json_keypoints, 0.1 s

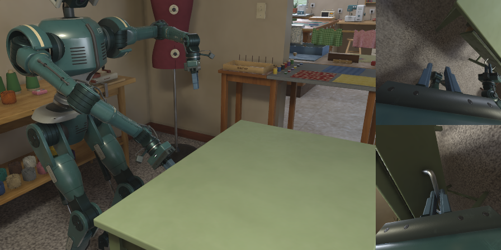R 530 -1 711, 77 2 -63, -63 0 -77, 10. L 362 398 939, 17 -10 -98, 41 -90 16, 31. Base. Camera 1233 -976 1362, -52 78 -35, 83 55 -2
{"right": {"points": [437.5, -3.1, 786.7, 539.7, -0.9, 722.1, 520.8, -1.0, 699.1]}, "left": {"points": [341.4, 410.2, 1057.1, 372.4, 375.6, 943.6, 351.5, 420.8, 935.4]}, "base": [0.0, 0.0, 0.000]}

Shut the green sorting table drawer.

{"right": {"points": [456.5, -3.3, 782.1, 559.2, -2.8, 719.2, 547.4, -2.7, 703.1]}, "left": {"points": [342.1, 410.2, 1056.3, 372.9, 375.5, 942.8, 352.1, 420.8, 934.6]}, "base": [-0.2, -0.1, 0.000]}
